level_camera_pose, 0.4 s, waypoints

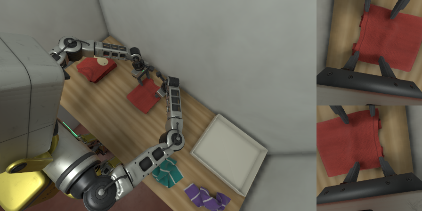R 73 822 393, -22 96 20, 64 -1 77, 57. L -25 822 475, 25 95 -17, -63 2 -77, 58. Base. Camera 1653, 7 94 35, 100 -8 0
R518706348478596520564499577057 L494705369525595483437502423058 B500500500

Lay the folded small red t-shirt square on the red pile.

R519706349478596519564500577057 L495706370523596482437500423058
